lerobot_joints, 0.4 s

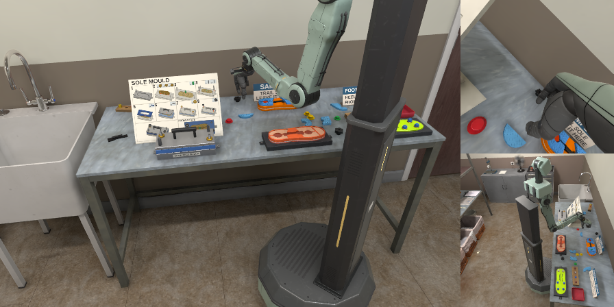R joints 18 7 100 -11 -71 15, 597 -190 123, -1 -4 -100, 84 -54 1, 30, tips 19 22 148, 20 90 150, 8 52 89, -13 49 80. Torso joints 790. Base. Camera -354 1068 825, 53 -63 -57, -79 -62 -4
{"j1.pos": 17.9, "j2.pos": 7.3, "j3.pos": 100.0, "j4.pos": -11.3, "j5.pos": -71.3, "j6.pos": 14.6, "grip.pos": 26, "thumb_x.pos": 19.4, "thumb_y.pos": 21.7, "thumb_z.pos": 148.4, "index_x.pos": 19.7, "index_y.pos": 90.4, "index_z.pos": 149.8, "middle_x.pos": 7.8, "middle_y.pos": 52.0, "middle_z.pos": 89.4, "ring_x.pos": -13.5, "ring_y.pos": 48.5, "ring_z.pos": 80.0, "t1.pos": 789.9, "forward.pos": 0.0, "left.pos": 0.0, "turn_left.pos": 0.0}

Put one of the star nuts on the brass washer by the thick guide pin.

{"j1.pos": 22.8, "j2.pos": 18.6, "j3.pos": 79.0, "j4.pos": -8.9, "j5.pos": -61.1, "j6.pos": 13.2, "grip.pos": 27, "thumb_x.pos": 19.5, "thumb_y.pos": 21.2, "thumb_z.pos": 148.4, "index_x.pos": 19.6, "index_y.pos": 90.8, "index_z.pos": 149.7, "middle_x.pos": 7.2, "middle_y.pos": 52.1, "middle_z.pos": 89.3, "ring_x.pos": -13.5, "ring_y.pos": 48.4, "ring_z.pos": 80.1, "t1.pos": 789.9, "forward.pos": 0.2, "left.pos": 0.0, "turn_left.pos": 0.0}
